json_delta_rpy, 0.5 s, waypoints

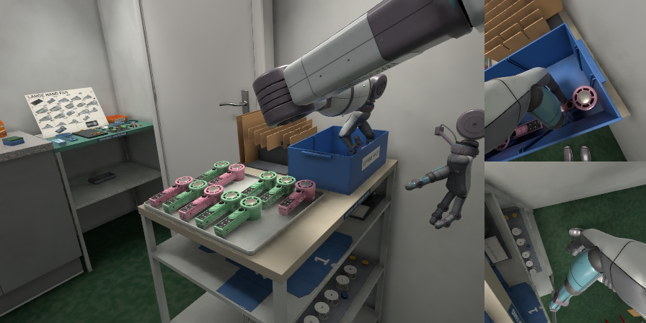R 302 -120 789, 39 72 -58, -41 -42 -81, 119, tips 21 -14 152, 30 130 154, 6 130 155. L 544 -182 871, -39 -20 -90, -86 -27 44, 10, tips 22 -37 153, 23 -80 155, 9 -56 78. Base. Camera -59 763 1237, 78 -53 -33, -58 -81 -7

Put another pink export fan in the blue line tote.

{"right": {"position": {"x": 0.0, "y": 0.0, "z": 0.3}, "thumb": {"thumb_x": -0.1, "thumb_y": 0.1, "thumb_z": 0.0}, "index": {"index_x": 0.0, "index_y": -0.1, "index_z": 0.0}, "middle": {"middle_x": 0.0, "middle_y": -0.1, "middle_z": 0.0}}, "left": {"position": {"x": -1.6, "y": 0.1, "z": -9.2}, "rotation": {"roll": -0.2, "pitch": -0.2, "yaw": 0.1}, "grip": 0.00, "thumb": {"thumb_x": 1.5, "thumb_y": -14.0, "thumb_z": -3.6}, "index": {"index_x": 2.5, "index_y": 16.5, "index_z": -5.0}, "middle": {"middle_x": 0.0, "middle_y": 0.0, "middle_z": -0.1}}, "base": {"forward": -0.1, "left": 0.1, "turn_left": 0.0}}
